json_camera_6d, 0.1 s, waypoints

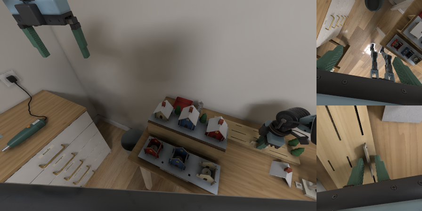R 498 189 618, 0 69 73, -42 66 -63, 24. L -266 -151 357, 0 69 73, 100 3 -3, 110. Base. Camera 1415, 0 -69 -72
{"right": {"position": [0.498, 0.189, 0.618], "rotation": [0.907, 0.309, -0.287, -0.421, 0.656, -0.626], "gripper": 0.024}, "left": {"position": [-0.266, -0.151, 0.357], "rotation": [0.048, -0.726, 0.687, 0.999, 0.034, -0.034], "gripper": 0.110}, "base": [0.000, 0.000, 0.000]}

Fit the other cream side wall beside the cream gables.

{"right": {"position": [0.498, 0.189, 0.618], "rotation": [0.907, 0.305, -0.291, -0.421, 0.664, -0.618], "gripper": 0.000}, "left": {"position": [-0.266, -0.151, 0.358], "rotation": [0.049, -0.722, 0.690, 0.999, 0.035, -0.034], "gripper": 0.110}, "base": [0.000, 0.000, 0.000]}
